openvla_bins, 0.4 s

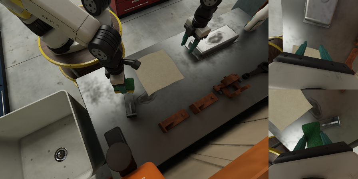R -51 -20 579, 11 41 91, 8 91 -42, 55. L 288 -232 668, 3 40 92, 46 81 -37, 52. Camera 629, -3 -40 -92

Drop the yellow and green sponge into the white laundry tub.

59 158 117 126 115 110 125 87 155 131 128 128 128 120
